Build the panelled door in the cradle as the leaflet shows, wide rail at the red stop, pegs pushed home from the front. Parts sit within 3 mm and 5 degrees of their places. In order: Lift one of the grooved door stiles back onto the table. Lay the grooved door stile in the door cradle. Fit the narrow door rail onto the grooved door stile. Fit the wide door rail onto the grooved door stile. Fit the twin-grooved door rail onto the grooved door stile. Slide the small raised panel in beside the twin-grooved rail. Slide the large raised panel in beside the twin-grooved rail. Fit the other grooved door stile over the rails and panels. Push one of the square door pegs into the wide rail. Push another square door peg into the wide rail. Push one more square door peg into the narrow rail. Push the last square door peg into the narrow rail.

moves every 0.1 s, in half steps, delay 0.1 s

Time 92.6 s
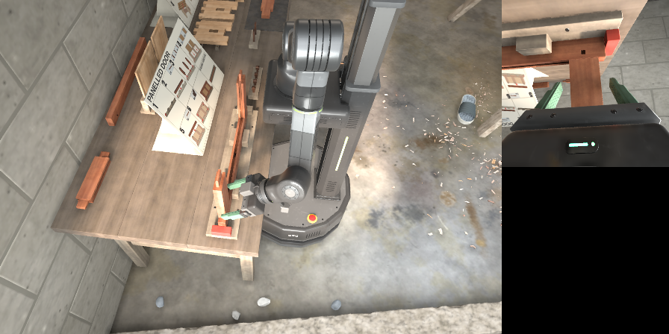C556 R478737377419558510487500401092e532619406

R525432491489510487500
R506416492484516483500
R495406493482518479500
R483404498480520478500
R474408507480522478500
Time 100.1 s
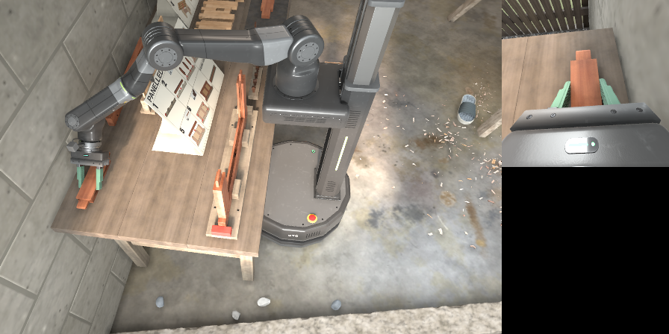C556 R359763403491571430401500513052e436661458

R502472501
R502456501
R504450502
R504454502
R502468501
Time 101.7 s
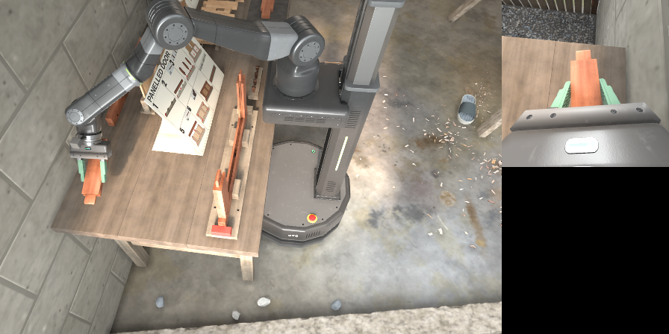C556 R372744399492583445401488497052e448637451

R561462482527480517500
R560462484528480515500
R562462485527478514500
R562464485526478516500
R564468486525478517500
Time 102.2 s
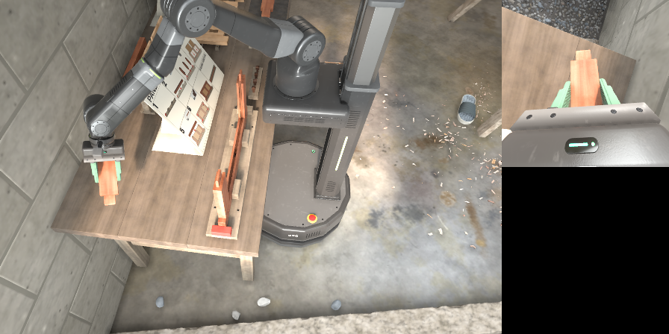C556 R387735394488593465406477474052e463622443

R564470486525480517500
R563474488526480516500
R563478488526478516500
R562482489526478516500
R562484489525478517500
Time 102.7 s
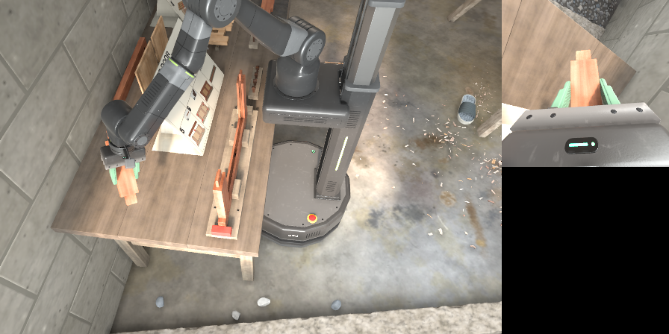C556 R404728390478596483418473450052e478612437

R562486489523478517500
R564488490523478517500
R560490493523478517500
R556492493519480515500
R542494497515486510500
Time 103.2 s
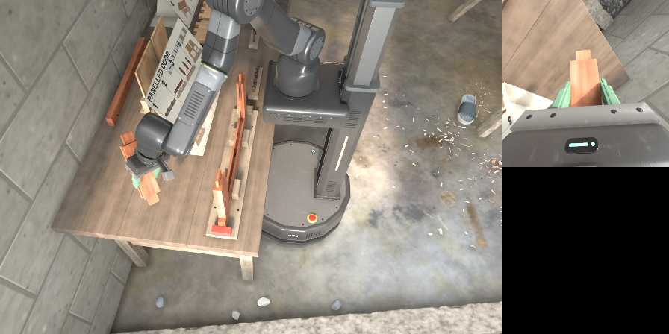C556 R420725388465594499435475428052e491607432

R528494499510490507500
R513496500
hold
hold
hold
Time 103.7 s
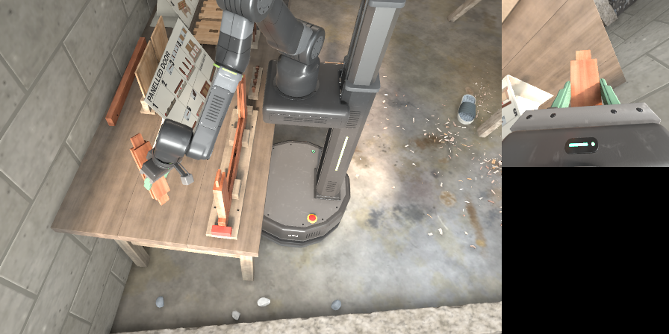C556 R426724387460591503442477422052e495605431

hold
R501498503
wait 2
R501498503 B499497500
B495487500
B489474500
B484461500
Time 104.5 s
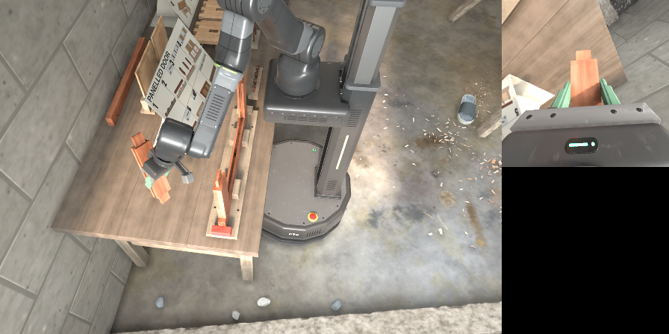C556 R427725390460592503442478422052e496606433

B481452500
B478445500
B477443500
B478445500
B480451500
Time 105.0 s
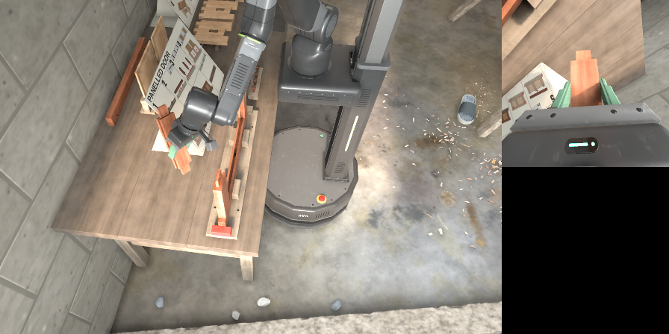C556 R442724416460592503442477422052e509605457

B484460500
B489472500
B494485500
hold
hold
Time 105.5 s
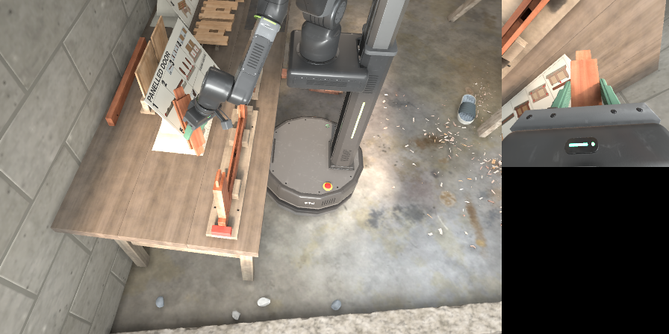C556 R450724432460591503442477422052e518606475

hold
hold
hold
hold
hold
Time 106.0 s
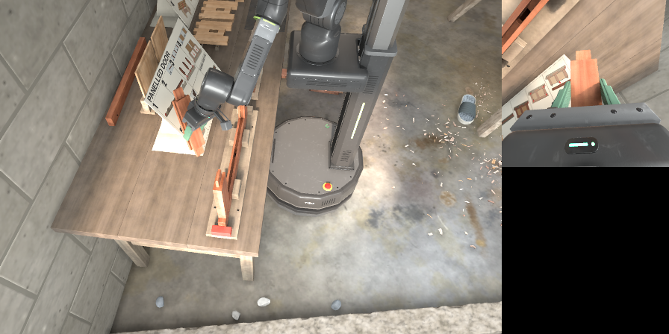C556 R449724431460592503442477422052e518606475

R511496501504498502500
R521496502506494505500
R539494502512488511500
R552494505516484513500
R561494505519480515500
R563500506521480516500
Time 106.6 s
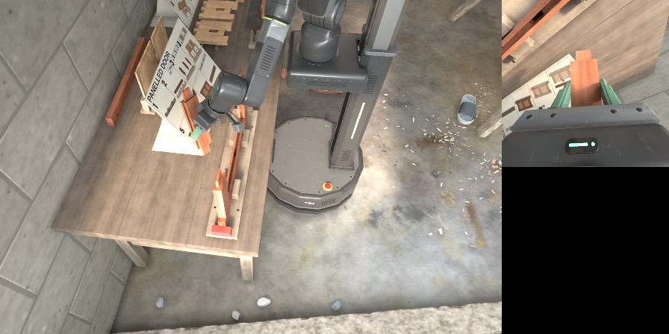C556 R457724431454588507450480416052e523604474

R560510506521480516500
R554518505521478516500
R546520506518478516500
R542518506517478516500
R543514504515478515500
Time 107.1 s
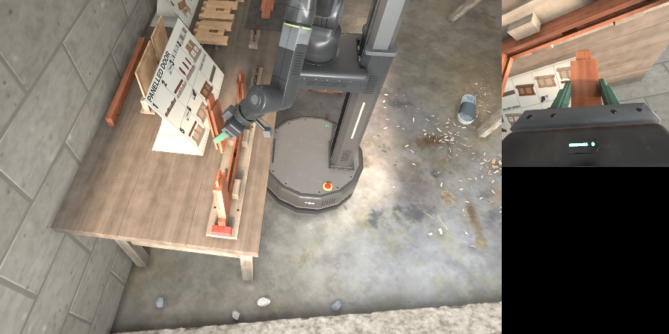C556 R471727432439578512470492405052e532605468

R544508503512478511500
R537504503510484507500
R523504503504490505500
R511502501
R504500502502498501500
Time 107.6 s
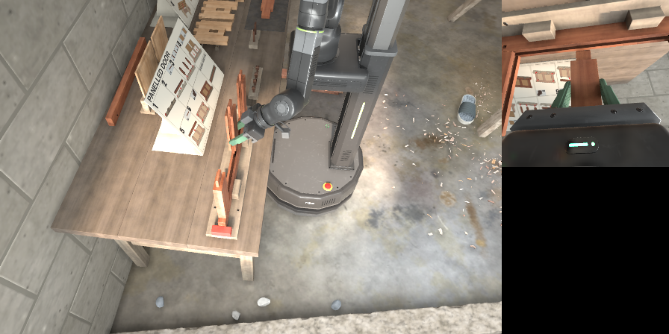C556 R481729433430571509486499401052e537607465

hold
hold
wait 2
R498498504
hold
hold
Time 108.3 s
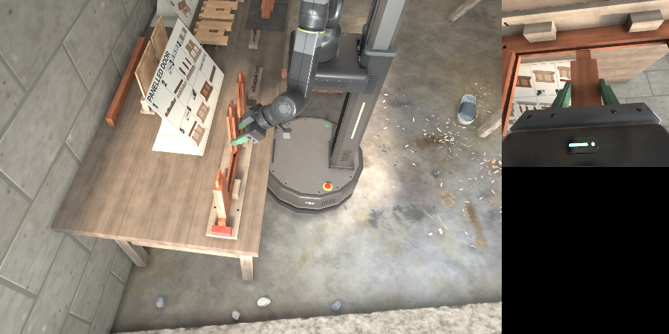C556 R481730433430571509487500401052e538607464

R499498502
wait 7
R502500501
R502504501
R502508501497500501500
R502510501
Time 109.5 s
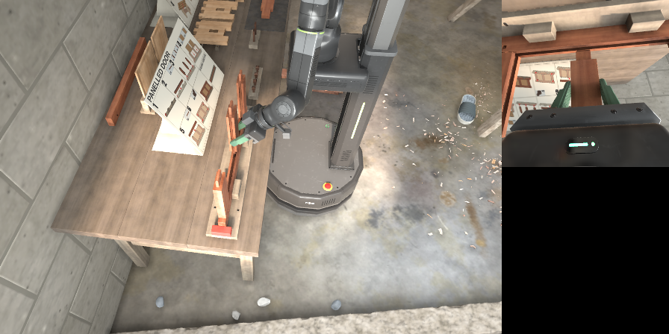C556 R481730432430571509487500401052e537607464

R502512501
R500510500
R499510502
R501510503
R501510503
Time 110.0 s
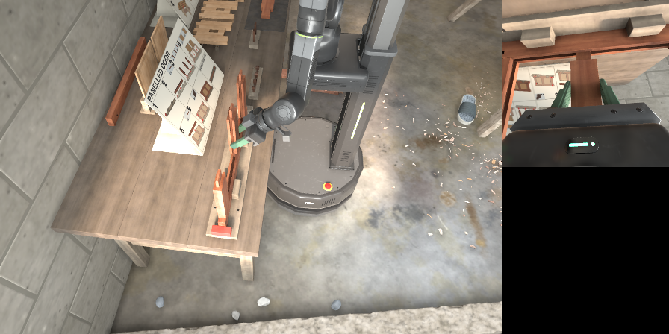C556 R481734432430571508487499401052e537609462

R501510503500498500500
R501510503
R500510500
R500508500
R500508500
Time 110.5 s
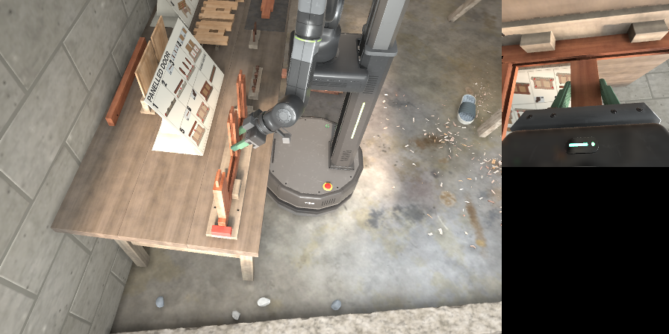C556 R481737432430571508488499401052e536612460

R502510501
R501510503
R499510502
R499510502
R502512501
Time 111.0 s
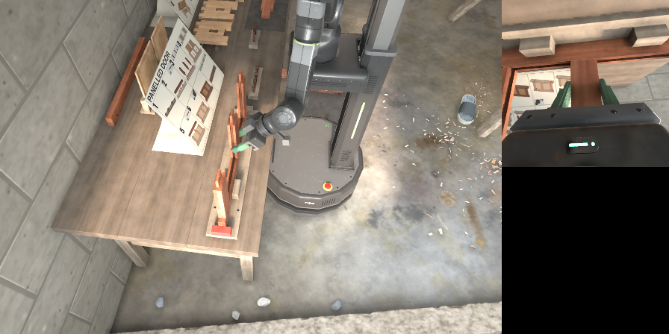C556 R481739432429570508488499401052e535614459

R499498502
R499498502
hold
hold
hold
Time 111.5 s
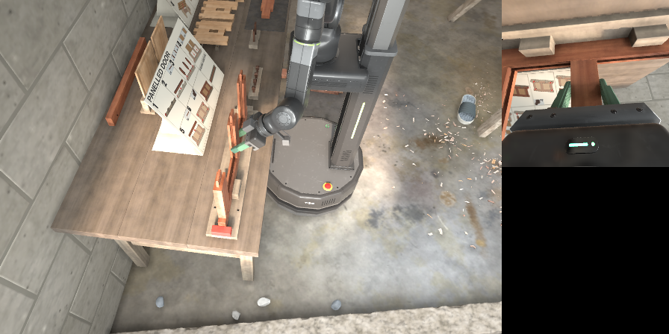C556 R481739432430570508488499401052e535614459

hold
hold
hold
R501500503500500500532
hold
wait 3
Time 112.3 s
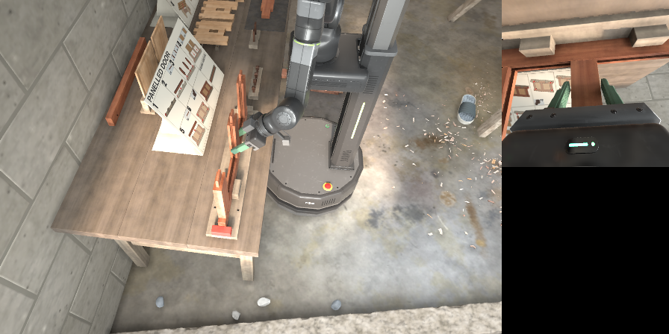C556 R481739433429570508488499401070e535614459

R500498500
R503496499
R513484500
R527470500
R540454496498502499500
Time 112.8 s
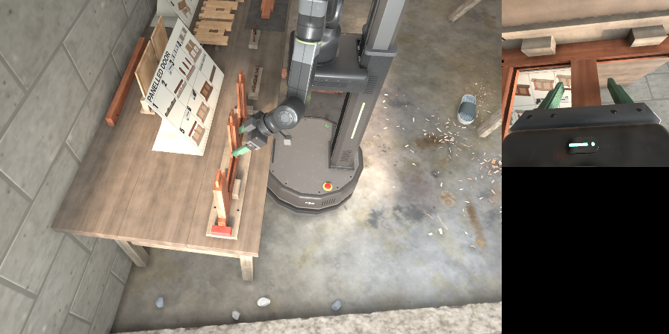C556 R483737432430571508488499401084e536613459

R544440494496504498500
R531420492493510496500
R513406493489516494500
R495398497486520493500
R478396507486522493495
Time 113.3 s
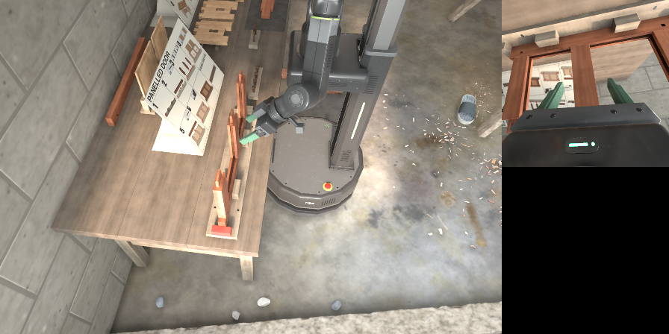C556 R491717430433573509480493402084e546600470

R460402520486524493500
R446414530487526491490
R430434547489528490500
R423450561489528490486
R422466572490526488500
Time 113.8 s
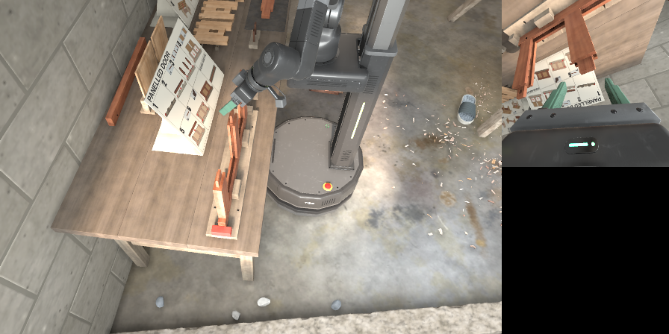C556 R477695438442580514456485411070e544589489

R423474577492526489497
R424482580492526489500
R425488583492526489496
R427492584493526492500
R429492585493526492496
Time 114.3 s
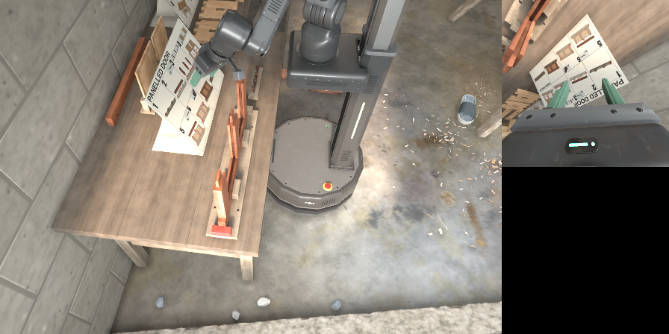C556 R457690458456588520435484426063e535586500

R429494585493524492500
R430496587491524491496
R431496588491526491500
R433498589493526492497
R435500590493524492500
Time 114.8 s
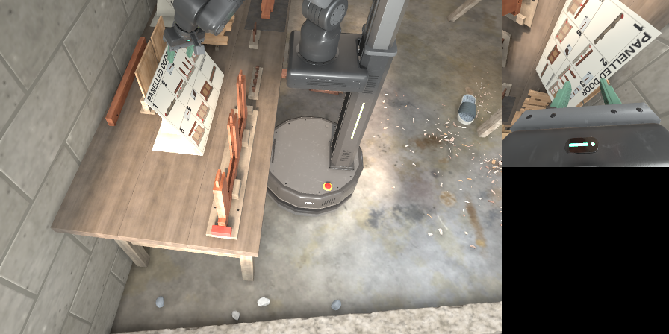C556 R438689481469593522418485444052e525586506

R437500591491524491496
R438500592490526493500
R441502591490526493500
R443504592490524493500
R445508593490524493500
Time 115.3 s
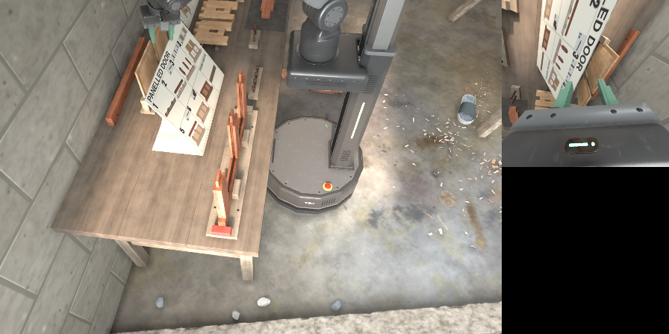C556 R421690505481596519407489466048e512590513

R448512595489524494500
R452516597489524494500
R458524598489526494500
R463534596488526494500
R471542595488524494500
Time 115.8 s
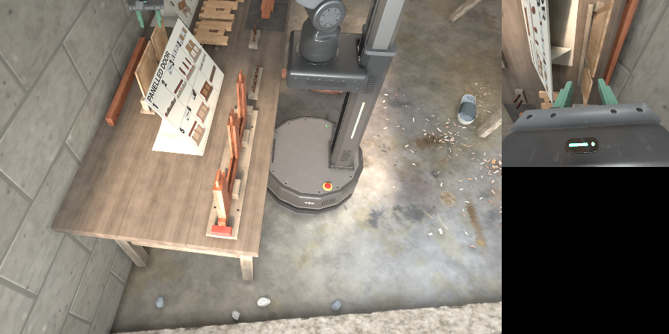C556 R407695530491599512401493490048e497597523

R479548593488524494500
R486550587488524494500
R491548579489522494500
R494538558493516496500
R498524535494510499500
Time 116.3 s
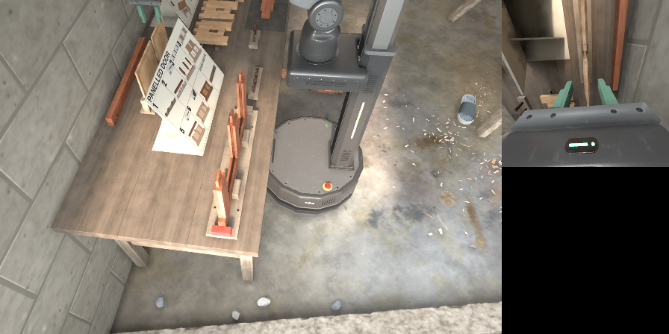C556 R402708553499600502401499511048e484606535

R501508516
hold
hold
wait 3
R504498497
hold
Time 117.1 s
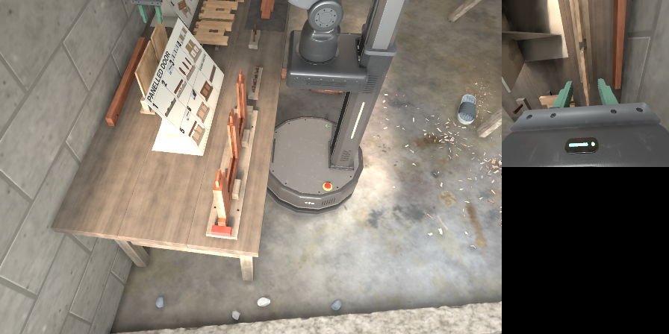C556 R402710556499600500401499514048e482608539

hold
hold
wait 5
R503514508
R503532515503498499500
R503550515
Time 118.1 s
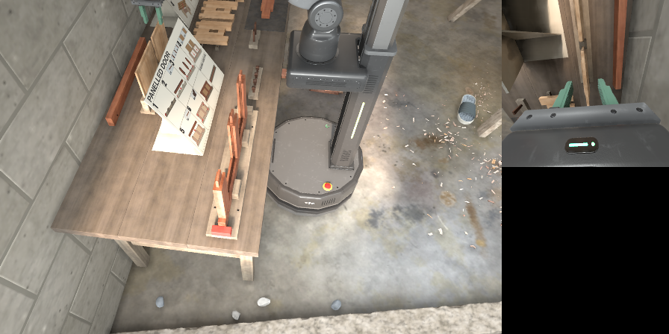C556 R402712557499600500401499514048e482608539

R504562509
R504566505
R502562501
R502548501
R502532501
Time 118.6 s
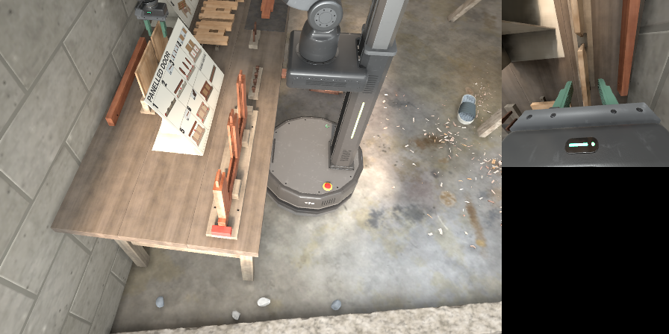C556 R402729559500600501401500513048e476615540

R502514501
R503504499
hold
R503498499500500500460
R502498501500500500460
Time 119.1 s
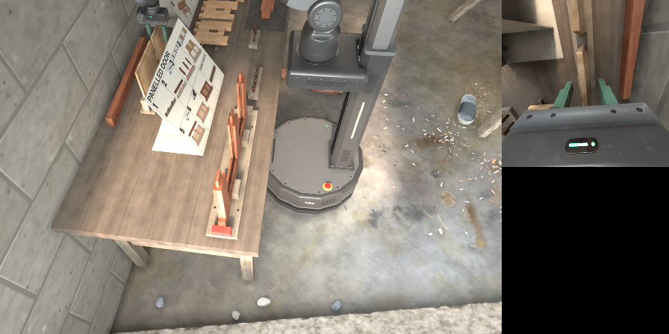C556 R402732559500600501401500513048e474617540

R502498501500500500460
R502498501500500500466
hold
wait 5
R503486499
R503472499
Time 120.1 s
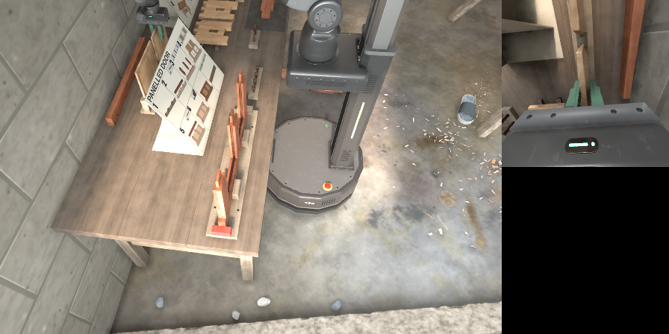C556 R402732559500600501401500513016e474617540

R503460499
R502454501
R502450501
R500446500
R501438498
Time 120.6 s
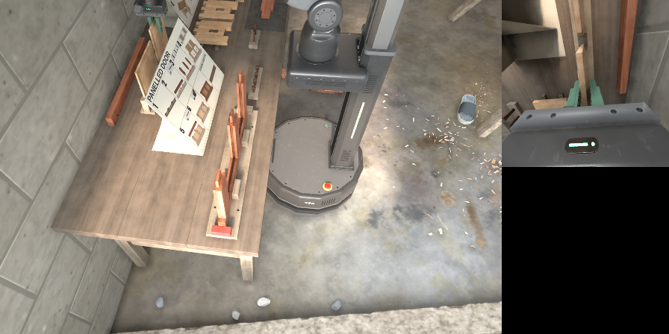C556 R402722559500600501401500513016e478613540

R503434499
R503446499
R502464501
R500480500
hold
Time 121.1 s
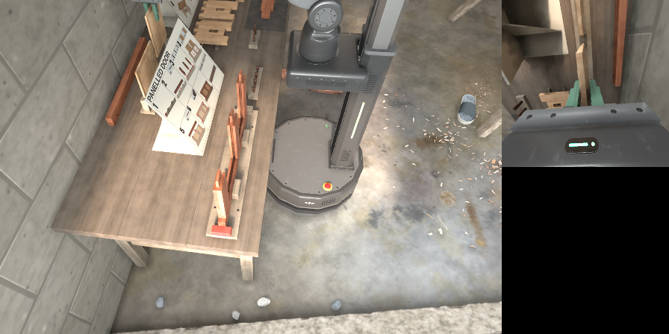C556 R402709559500600501401500513016e483608539

hold
hold
R513486496
R526472489501498498500
R542450477
R548434464500500496500
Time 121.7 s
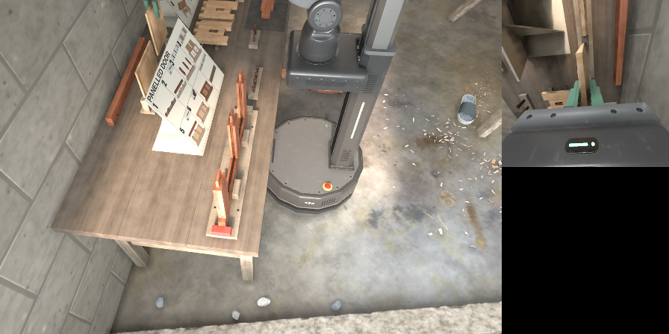C556 R404705558501600501401500513016e485605539

R545420449501500498500
R534418439
R523416431501500503500
R516418427500502504500
R511420422501502507500
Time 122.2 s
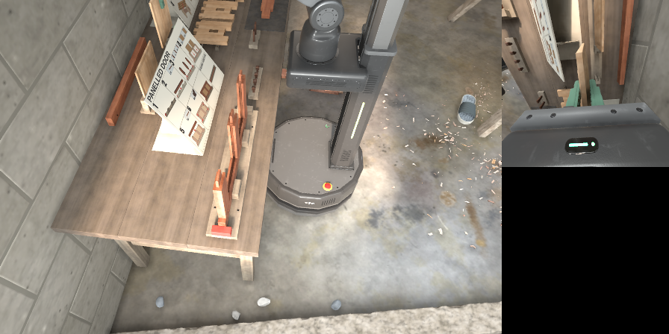C556 R414686544501600502401501512016e500594533

R511422422500502509500
R515426420500502509500
R521434416498502508500
R536446415
R549456415498500504500
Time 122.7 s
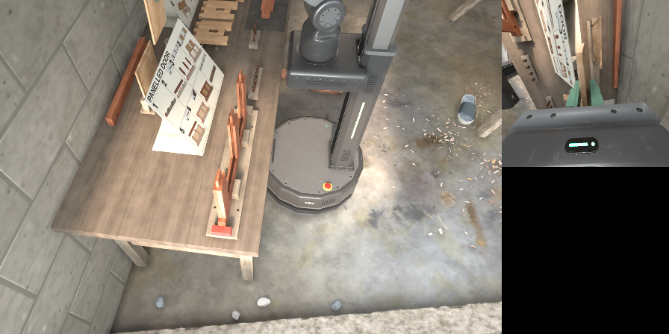C556 R418667522494600502401493514016e512588526

R561468417
R570480417
R574490419499500497500
R577494423
R580498425497498496500
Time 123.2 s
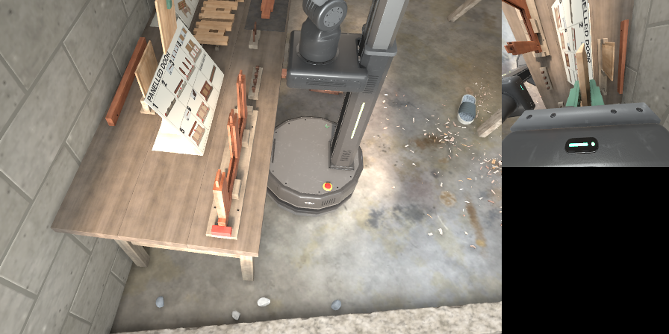C556 R433660500493600502401492515016e526583521

R582500425497498496500
R581500427
R581502427497498496500
R583504428498498495500
R583506428
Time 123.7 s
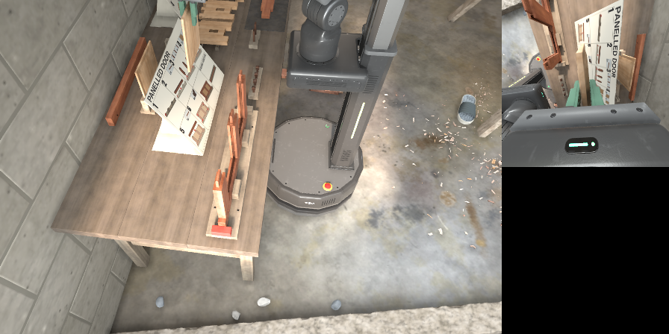C556 R455660479495600501401495513016e537580520

R584508429499500497500
R584510431497500496500
R579514435497498496500
R571518442497498496500
R553518460
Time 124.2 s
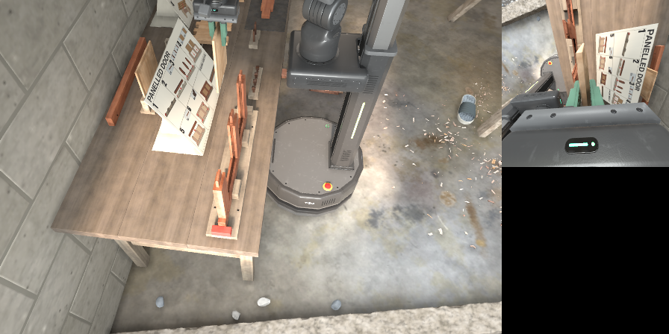C556 R476663460498600500401498512016e544579519

R534512475499500497500
R516506490
hold
hold
hold
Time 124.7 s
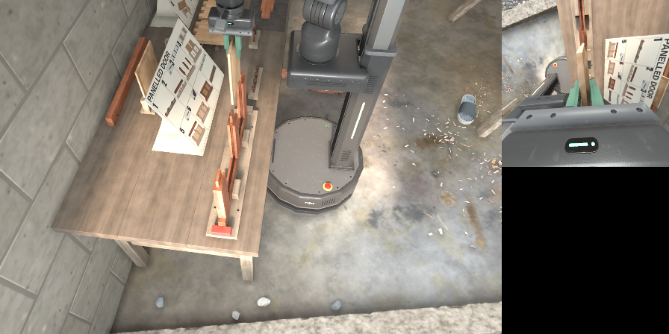C556 R485666454500600500401500512016e546579517

hold
hold
hold
R500498504
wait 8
R503512504
R503526504500502500500
R503536504
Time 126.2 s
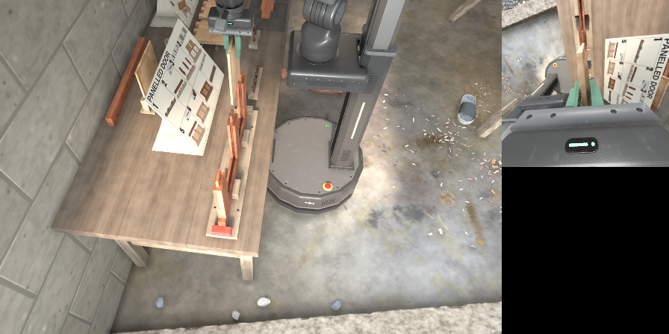C556 R485668454500600500401500512016e546579517

R503538504
R501532503
R501524503
R501518503
R502514501
